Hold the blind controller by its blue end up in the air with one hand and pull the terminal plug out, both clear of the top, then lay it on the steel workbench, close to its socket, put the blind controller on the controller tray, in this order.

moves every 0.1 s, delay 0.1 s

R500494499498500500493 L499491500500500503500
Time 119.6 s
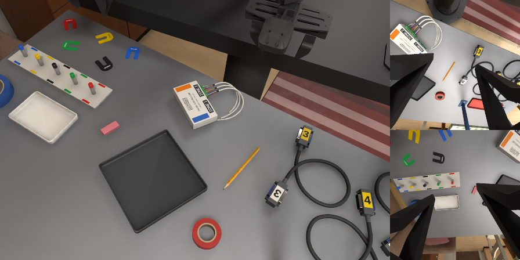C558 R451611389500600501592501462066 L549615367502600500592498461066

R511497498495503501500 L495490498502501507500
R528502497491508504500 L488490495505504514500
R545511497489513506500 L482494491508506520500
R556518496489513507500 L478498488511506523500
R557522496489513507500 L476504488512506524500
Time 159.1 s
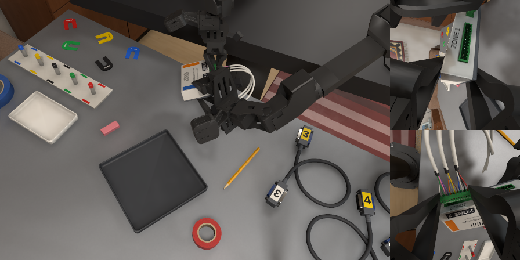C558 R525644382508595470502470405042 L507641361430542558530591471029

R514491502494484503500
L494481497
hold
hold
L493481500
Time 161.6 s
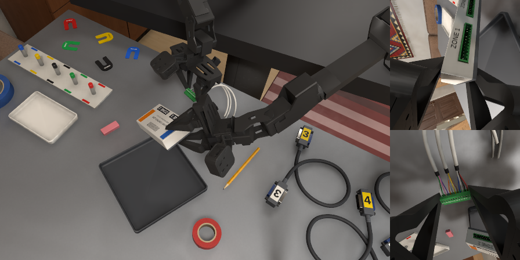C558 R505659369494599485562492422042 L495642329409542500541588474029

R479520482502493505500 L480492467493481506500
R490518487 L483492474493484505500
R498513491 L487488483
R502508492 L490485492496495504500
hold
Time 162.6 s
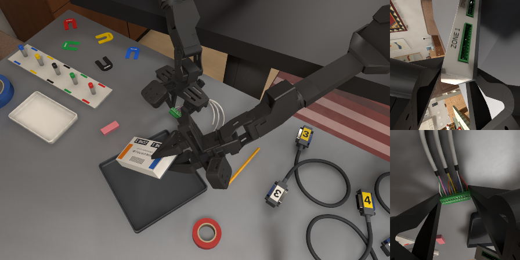C558 R497671364488599490570501428042 L490646316412539473545586478029

R504473492497499498500 L499476501
R502451494497500498500 L503475502
R495433499 L505486502500500502500
R486423504495500497500 L502491501501499502500
R474433512 L498487498
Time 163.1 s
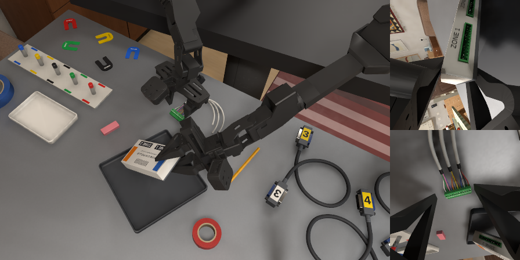C558 R497662365489599490570501429059 L492652318413542474548585477029

R464447518 L495485497499499504500
R459456520 L495488498
R458460521 L495491498
R461464519 L494491498
R467467517 L495492499
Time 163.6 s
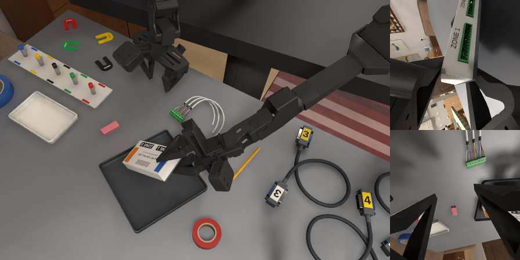C558 R482647373489599490570501429059 L492653317413541473546586478029

R478474510 L495492499
R489480504
hold
L497491500498500501500
hold
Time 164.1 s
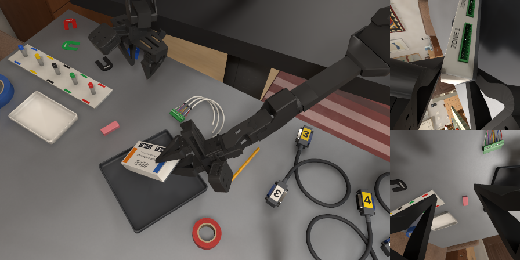C558 R474643377489599490570500429059 L492653317412540473546586478029

L497491500
hold
hold
L497491500497501501536
hold
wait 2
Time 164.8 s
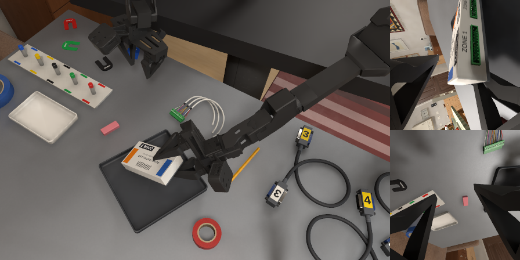C558 R474643377489599490570500429059 L492654317413540473547586478066

L496488499498500501500
L497488497493502498500
L497488495487506495500
L499490495481510492500
L501493496479513490500
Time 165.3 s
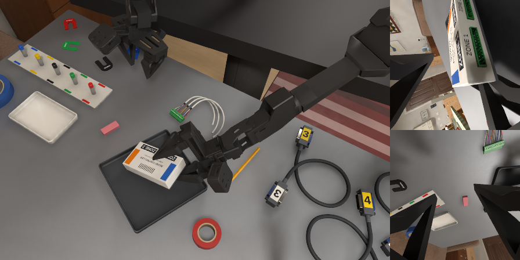C558 R474643377489599490570500429059 L492655317414543472550583475065

L505499495478515490500
L508502494479515490500
L507495493478515491500
L506488493480514492500
L507483494480515492500
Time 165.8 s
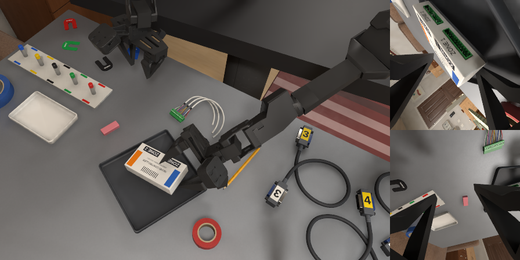C558 R474643377489599490570500429059 L495659317417551477555563445065

L507478494481515492500
L508479492479516492500
L509483489483512494500
L506482488488507497500
hold
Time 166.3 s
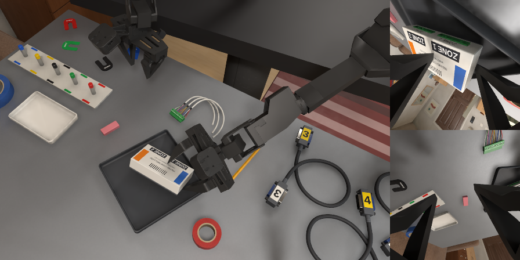C558 R474643377490599490570500429059 L498659318421558481550543425066

hold
hold
L501494494497502501500
L500504497498502500500
L498507499
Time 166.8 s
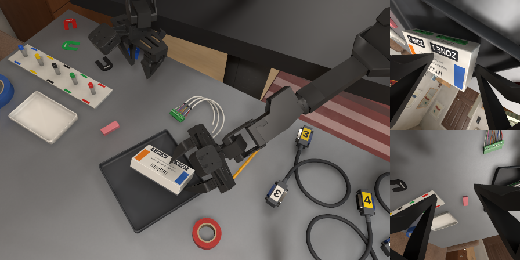C558 R474643377490599490570500429059 L499660317422560481548537421065

L497508500
hold
hold
hold
L498502503
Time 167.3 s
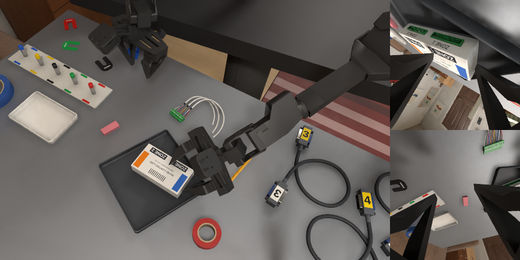C558 R474643377490599490570500429059 L499662316422559481549539422066

L498498503
L500483500497502501500
L504464497497502502500
L515444497
L525425497
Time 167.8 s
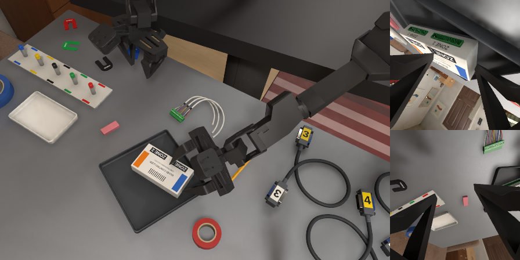C558 R474643377490599490570500429059 L500662317423561482548538421065

L533408495
L538405495
L539415497498498505500
L536427499
L524445500
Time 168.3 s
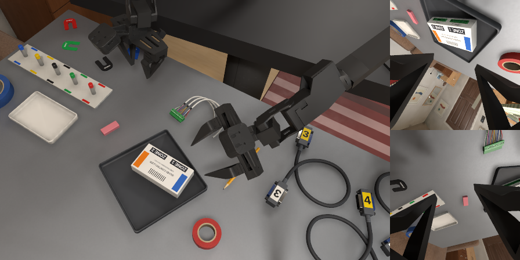C558 R474643377490599490570500429059 L514638317423560481548537421065

L513460501
hold
hold
hold
hold
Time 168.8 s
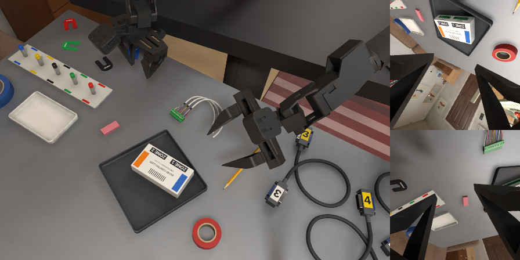C558 R474643377490599490570500429059 L519633318423561481549538421065

R501486496
hold
hold
hold
hold
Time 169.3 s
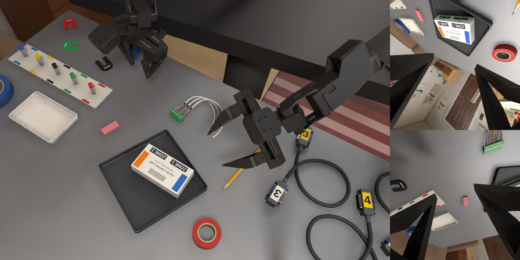C558 R474643377490599490570500429059 L519633318423561481549538421065

hold
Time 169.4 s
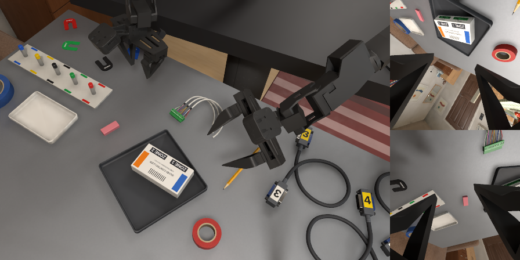C558 R474643377490599490570500429059 L519633318423561481549538421065

hold
hold
hold
hold
hold
hold
hold
hold
hold
hold
hold
hold
hold
hold
hold
hold
hold
hold
hold
hold
hold
hold
hold
hold
hold
hold
hold
hold
hold
hold
L498475498
hold
hold
hold
hold
hold
hold
hold
hold
hold
hold
L498475498
hold
hold
hold
hold
hold
hold
hold
hold
hold
hold
hold
hold
hold
hold
hold
hold
hold
hold
hold
hold
hold
hold
hold
hold
hold
hold
hold
hold
hold
hold
hold
hold
hold
hold
hold
hold
hold
hold
hold
hold
hold
hold
hold
hold
hold
R501487496
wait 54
done
